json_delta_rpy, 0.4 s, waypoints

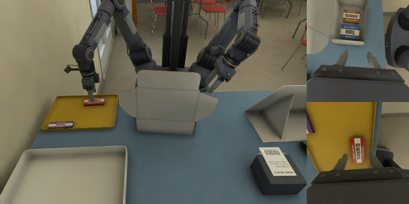R 398 -390 58, 0 0 -100, -98 -22 0, 66. L 420 157 175, 1 -44 -90, -100 -4 0, 60. Base. Camera 1157 -13 665, -77 -8 -63, -11 99 1

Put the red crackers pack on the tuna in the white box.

{"right": {"position": {"x": -0.2, "y": 2.1, "z": -36.9}, "rotation": {"roll": 0.0, "pitch": -0.2, "yaw": 0.1}, "grip": 0.57}, "base": {"forward": -0.1, "left": 0.0, "turn_left": 0.0}}
